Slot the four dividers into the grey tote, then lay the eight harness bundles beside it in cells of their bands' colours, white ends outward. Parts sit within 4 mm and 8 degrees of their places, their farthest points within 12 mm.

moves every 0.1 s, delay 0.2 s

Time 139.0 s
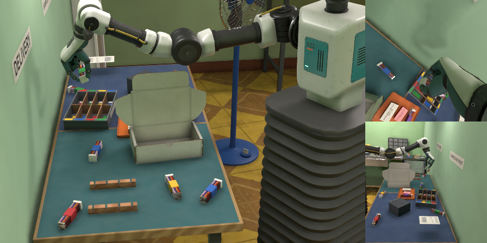C527 R418656647526595516405528489010t515527624i516560626m506545563r490542556l478542551e503631649

R502498497501500500500 B493488500
hold
hold
hold
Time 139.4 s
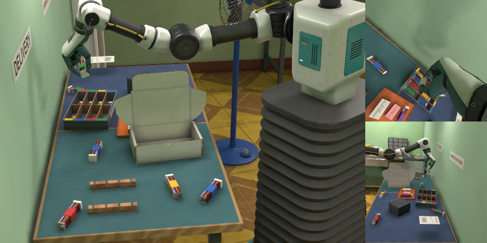C527 R417656659526595516405528489010t515527624i516560626m506545563r490542556l478542551e501630659

hold
hold
hold
hold
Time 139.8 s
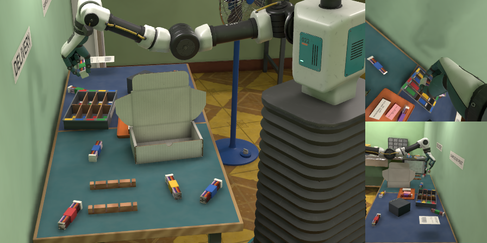C527 R417655658526595517405528489010t515527624i516560626m506545563r490542556l478542551e501630659

hold
R502499500
R501505507498502502500
R499514516494505503500
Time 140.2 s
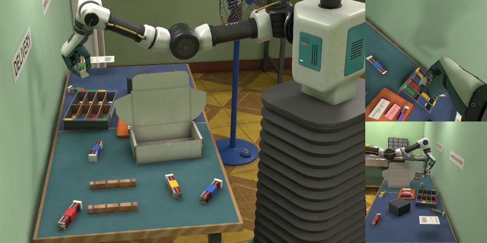C527 R417656659526595517405528489010t515527624i516560626m506545563r490542556l478542551e501630659

R498524527490509506500
R500530532487511509500
R507532529487511511500
R515529521487510512500
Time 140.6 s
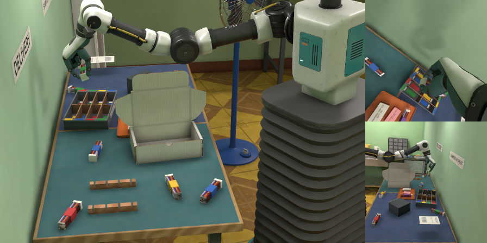C527 R415661664523597508403523493010t515527624i516560626m506545563r490542556l478542551e502638666

R521526512487508512500
R525524506487506511500
R525526501487504508500
R524529498488503506500
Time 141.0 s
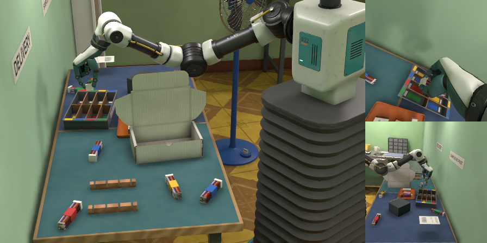C527 R419674673506599489400507504010t515527624i516560626m506545563r490542556l478542551e512659692

R517525497491502504500
R510518498
R504509499498500501500
hold
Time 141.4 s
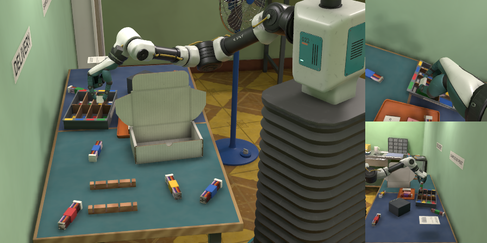C527 R427685672496596474400498508010t515527624i516560626m506545563r490542556l478542551e525663714

hold
hold
hold
hold
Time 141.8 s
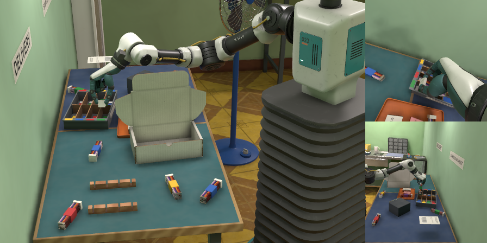C527 R428688672495596472400498508010t515527624i516560626m506545563r490542556l478542551e527663716

R501498500
R500498500
hold
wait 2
R501503500
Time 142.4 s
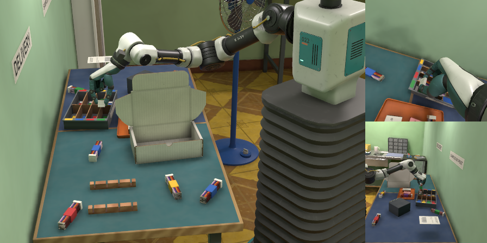C527 R428688672496596472400498508010t515527624i516560626m506545563r490542556l478542551e527663715

R501509500
R502516500
R502518499
R502518500
R501514501
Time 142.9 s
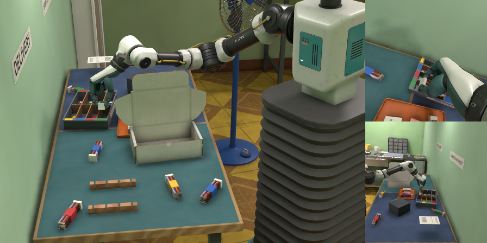C527 R428691672496596472400498508010t515527624i516560626m506545563r490542556l478542551e528665715

R501508501
R501505501
R502501502
R502500502
